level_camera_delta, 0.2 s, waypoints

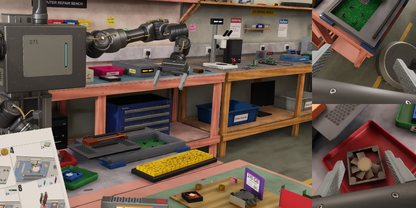R -327 512 1424, 74 67 1, 1 0 -100, 71. L 66 325 1861, -29 74 -60, -90 0 43, 110. Camera 1327, 1 22 98, 100 -5 0

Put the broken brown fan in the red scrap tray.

R504479494500500500500 L500501500498500499500
